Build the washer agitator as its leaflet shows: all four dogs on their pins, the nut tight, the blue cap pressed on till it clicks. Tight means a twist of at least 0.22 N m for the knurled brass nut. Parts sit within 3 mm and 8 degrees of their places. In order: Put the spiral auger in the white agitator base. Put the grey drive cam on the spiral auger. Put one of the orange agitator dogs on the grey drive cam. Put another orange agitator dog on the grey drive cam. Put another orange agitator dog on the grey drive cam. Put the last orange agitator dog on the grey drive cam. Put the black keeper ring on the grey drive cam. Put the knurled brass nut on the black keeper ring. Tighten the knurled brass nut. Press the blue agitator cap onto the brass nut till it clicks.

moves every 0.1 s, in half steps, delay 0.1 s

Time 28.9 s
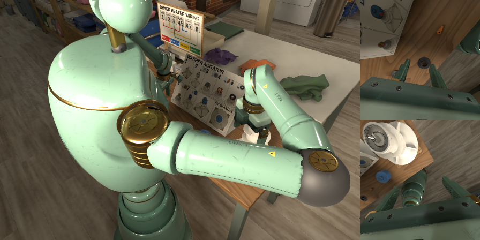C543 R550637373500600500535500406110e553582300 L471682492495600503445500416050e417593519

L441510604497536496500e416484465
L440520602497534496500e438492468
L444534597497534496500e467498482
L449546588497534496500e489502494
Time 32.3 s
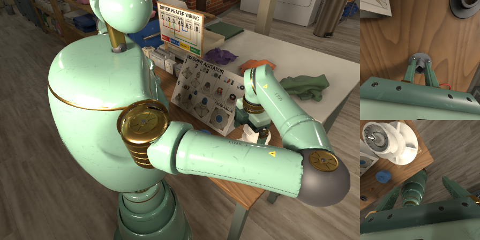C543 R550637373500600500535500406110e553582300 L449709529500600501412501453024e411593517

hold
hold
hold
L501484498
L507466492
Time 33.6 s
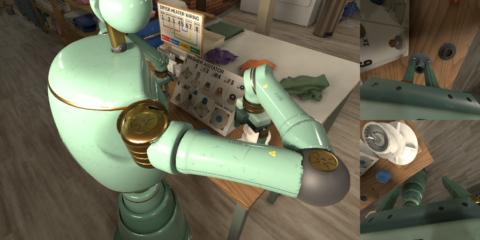C543 R550637373500600500535500406110e553581300 L472691508500600501419501441024e415592518

L590452419498486499500
L588452418500486500500
L588452418500484500500
L588452418500484500500
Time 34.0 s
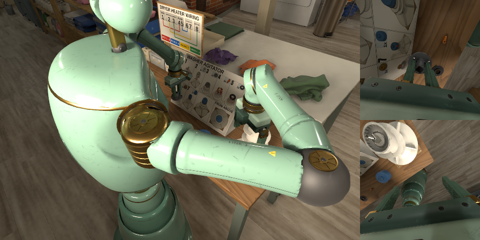C543 R550637373500600500535500406110e553581300 L491681491500600500426500432024e433595521

L590452419500484500500
L590454419498484499500
L589454417498484499500
L588454418500486500500
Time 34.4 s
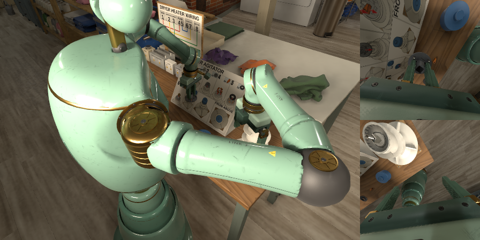C543 R550637373500600500535500406110e553581300 L510671474500600500435500424024e458594519

L588452418500486500500
L591452418498484499500
L590454419498484499500
L588454418498486499500
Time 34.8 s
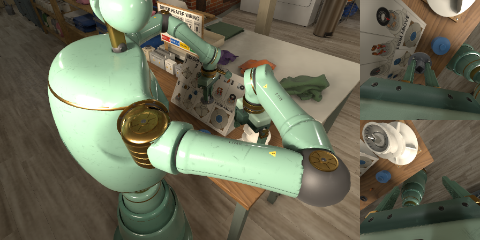C543 R550637373500600500535500406110e553581300 L529661457499600500444500417024e481589508

L590454419499486497500
L590454419499484497500
L588454418501484498500
L586456422501486498500
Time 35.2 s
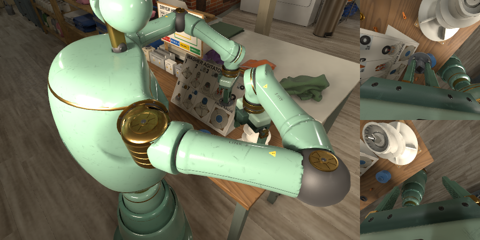C543 R550637373500600500535500406110e553581300 L548652440499600500453499412024e499583492

L577460430499488497500
L563468443499490497500
L548476458499492497500
L533484473499494497500
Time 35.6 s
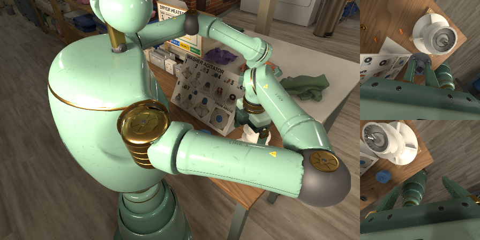C543 R550637372500600500535500406110e553581300 L564644425499600500462500408024e510579472

L518490487
hold
L499500502500500500500
L499500502
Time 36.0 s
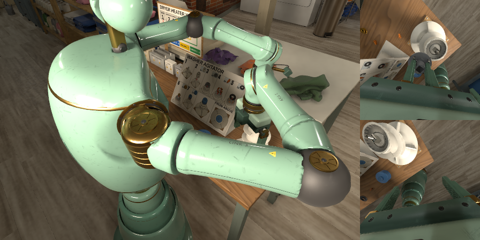C543 R550637372500600500535500406110e553581300 L569641421500600500464500407024e512579466

hold
L501498498
L502498488
L506498472
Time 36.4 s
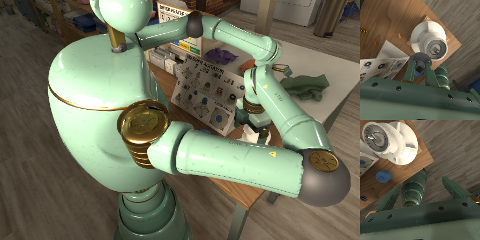C543 R550637372500600500535500406110e553582300 L569642421500600500464500407024e512579466

L512500457
L515502449
L514508450
L511516456
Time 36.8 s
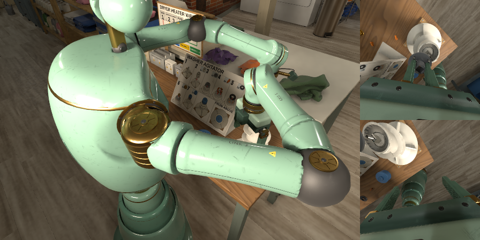C543 R550637372500600500535500406110e553581300 L571642413499600500464499407024e514580458

L508532473
L503542490
L500538500
L497528501
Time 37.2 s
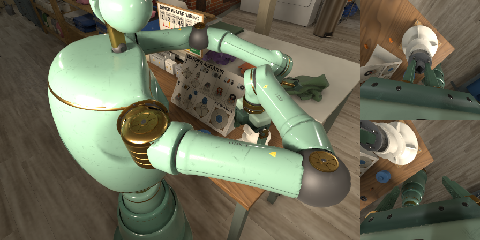C543 R550637372500600500535500406110e553581300 L573648407500600500464500407024e516585451

L498516499
hold
hold
hold
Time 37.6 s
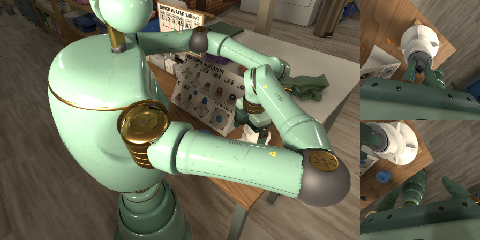C543 R550637372500600500535500406110e553582300 L573652407500600500464500407024e516587451

hold
hold
L499496502
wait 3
L500500500
L498504499
L498506499
